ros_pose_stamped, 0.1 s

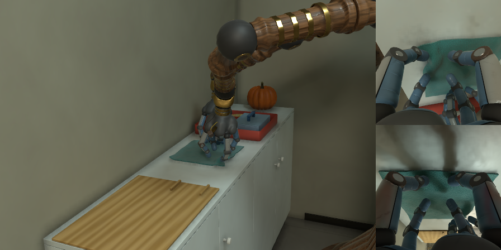R 723 -6 793, 0 27 -96, -71 67 19, 60, tips 0 -40 179, 40 0 179, 0 40 179, -39 0 179. L 641 153 803, 18 -17 -97, 70 71 0, 60, tips 0 40 179, 40 0 179, 0 -40 179, -39 0 179. Base. Camera 56 1579 1391, 43 -85 -29, -90 -44 -4
right_pose: {position: {x: 0.7233, y: -0.0059, z: 0.7931}, orientation: {x: -0.383, y: 0.914, z: 0.126, w: 0.051}}
right_gripper: {position: 0.0598}
right_thumb: {thumb_x: 0.0000, thumb_y: -0.0396, thumb_z: 0.1791}
right_index: {index_x: 0.0397, index_y: 0.0002, index_z: 0.1787}
right_middle: {middle_x: -0.0001, middle_y: 0.0399, middle_z: 0.1789}
right_ring: {ring_x: -0.0395, ring_y: -0.0003, ring_z: 0.1790}
left_pose: {position: {x: 0.6410, y: 0.1528, z: 0.8029}, orientation: {x: 0.377, y: 0.918, z: -0.047, w: 0.115}}
left_gripper: {position: 0.0601}
left_thumb: {thumb_x: 0.0000, thumb_y: 0.0400, thumb_z: 0.1786}
left_index: {index_x: 0.0398, index_y: 0.0000, index_z: 0.1789}
left_middle: {middle_x: -0.0001, middle_y: -0.0397, middle_z: 0.1788}
left_ring: {ring_x: -0.0391, ring_y: 0.0003, ring_z: 0.1787}
base: {forward: 0.0000, left: 0.0000, turn_left: 0.000}

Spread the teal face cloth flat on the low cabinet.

right_pose: {position: {x: 0.7224, y: -0.0057, z: 0.7847}, orientation: {x: -0.383, y: 0.914, z: 0.126, w: 0.052}}
right_gripper: {position: 0.0600}
right_thumb: {thumb_x: 0.0000, thumb_y: -0.0393, thumb_z: 0.1791}
right_index: {index_x: 0.0398, index_y: 0.0002, index_z: 0.1787}
right_middle: {middle_x: -0.0001, middle_y: 0.0400, middle_z: 0.1789}
right_ring: {ring_x: -0.0396, ring_y: -0.0003, ring_z: 0.1789}
left_pose: {position: {x: 0.6411, y: 0.1524, z: 0.7912}, orientation: {x: 0.377, y: 0.918, z: -0.047, w: 0.114}}
left_gripper: {position: 0.0600}
left_thumb: {thumb_x: 0.0000, thumb_y: 0.0397, thumb_z: 0.1794}
left_index: {index_x: 0.0402, index_y: 0.0000, index_z: 0.1793}
left_middle: {middle_x: -0.0001, middle_y: -0.0397, middle_z: 0.1789}
left_ring: {ring_x: -0.0394, ring_y: 0.0003, ring_z: 0.1788}
